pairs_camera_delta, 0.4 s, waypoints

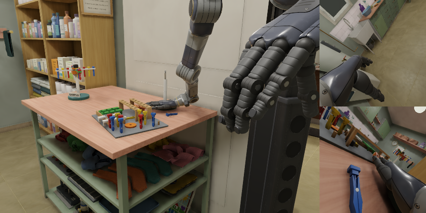R -15 62 1365, -50 84 22, -86 -48 -16, 30, tips 55 104 75, 26 144 96, 4 153 102, -17 145 97, -40 123 85. L 135 7 281, 0 96 29, 96 -8 26, 96, tips 15 12 123, 21 -106 124, 4 -106 125, -13 -107 122, -28 -104 102. Base. Camera 1215, 0 -96 -28

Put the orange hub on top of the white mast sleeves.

R: position x=-1 y=-21 z=-6 rotation rx=+0.0 ry=+0.1 rz=-0.3 grip=-1 thumb thumb_x=+1 thumb_y=+0 thumb_z=+0 index index_x=+1 index_y=-2 index_z=+2 middle middle_x=+1 middle_y=-1 middle_z=+1 ring ring_x=+0 ring_y=+0 ring_z=+0 little little_x=+0 little_y=+0 little_z=+0 | L: position x=+0 y=+0 z=+0 | base forward=+0 left=+0 turn_left=+0.0
